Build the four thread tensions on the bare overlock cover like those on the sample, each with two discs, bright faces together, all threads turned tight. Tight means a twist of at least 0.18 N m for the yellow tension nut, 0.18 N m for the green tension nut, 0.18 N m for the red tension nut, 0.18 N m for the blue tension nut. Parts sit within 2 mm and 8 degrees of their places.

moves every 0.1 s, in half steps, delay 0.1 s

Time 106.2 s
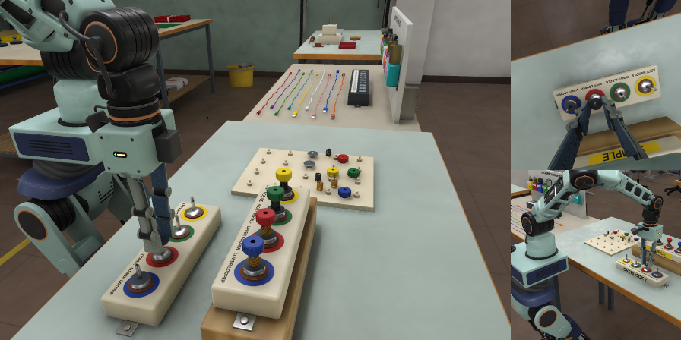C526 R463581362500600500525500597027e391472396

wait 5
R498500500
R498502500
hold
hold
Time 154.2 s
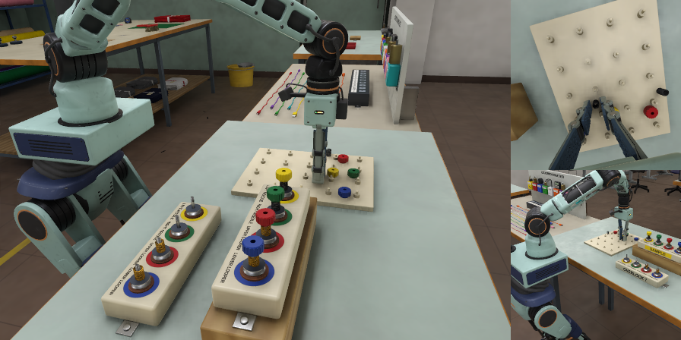C526 R534592431500600500525500597022e456486411

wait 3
R500500500500500500497
hold
hold
R500484500
R500466498
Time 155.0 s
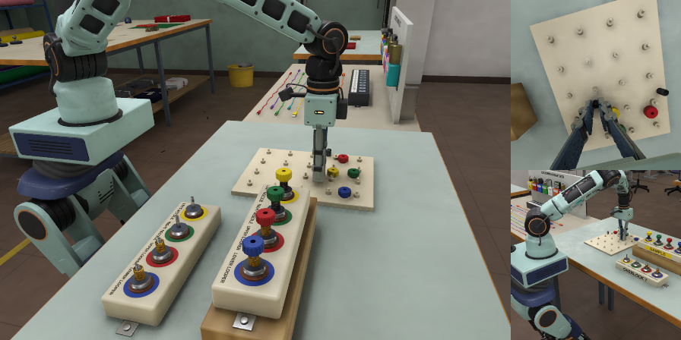C526 R534592431500600500525500597013e456486411

R495440495
R486420490
R472412479e453456496
R455418465
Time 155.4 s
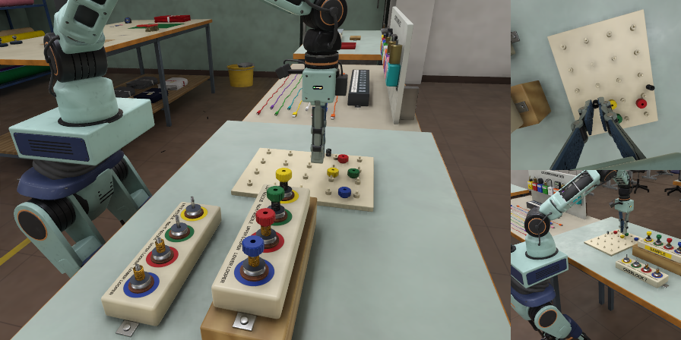C526 R532577429501600500525500597013e452479412

R441426454
R434438449
R429450446
R424458440e421468490
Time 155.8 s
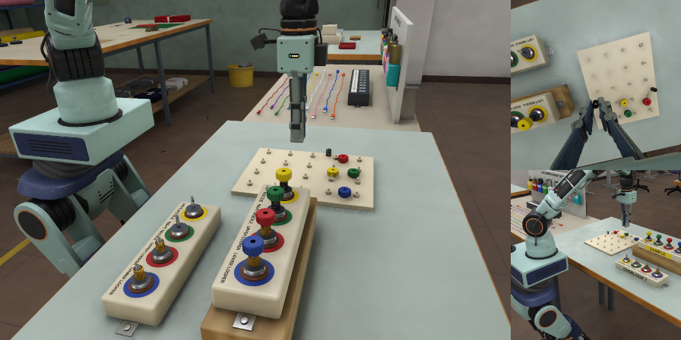C526 R519562419501600500525500597013e437468411

R420468437
R417476435
R418482437
R417490435e431484500
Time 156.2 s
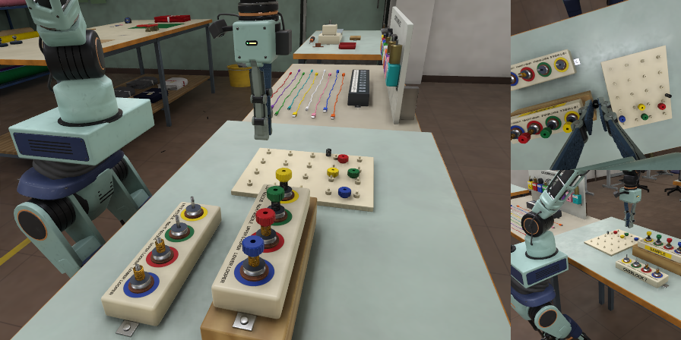C526 R501555405501600500525500597013e419461410

R419498435e434492495
R417506434
R420518437
R422528441
